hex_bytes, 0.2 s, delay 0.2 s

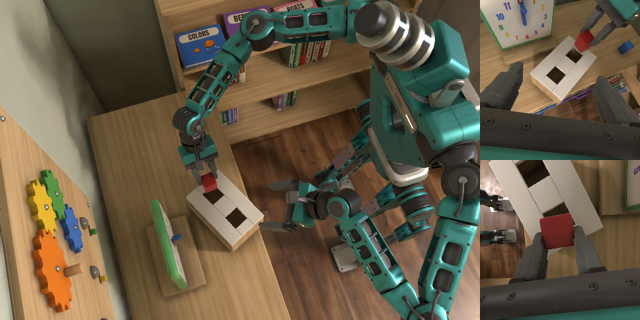R -112 1317 495, 17 92 -37, -91 0 -42, 37. L 60 1186 365, -75 64 18, 24 0 97, 94. Camera 1491, -1 92 38, 100 1 0

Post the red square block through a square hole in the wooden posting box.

8017F8838800800800C417FF7FF7FF80080080000F
